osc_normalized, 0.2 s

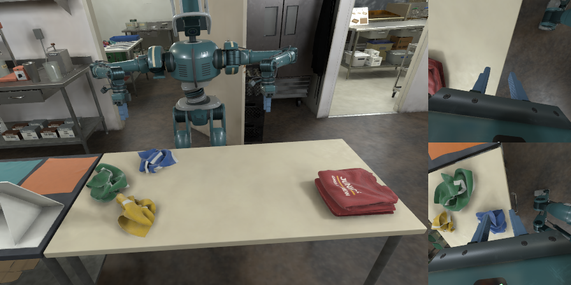R 368 -359 1013, 18 0 -98, -98 0 -18, 41. L 366 361 1010, 17 1 -99, -99 0 -17, 41. Base. Camera 1478 73 1524, -85 1 -53, 4 100 -5

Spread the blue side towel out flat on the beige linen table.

[0.000, 0.000, 0.000, 0.000, 0.000, 0.000, 0.26, 0.000, 0.000, 0.000, 0.000, 0.000, 0.000, 0.26, 0.010, -0.143, 0.000]
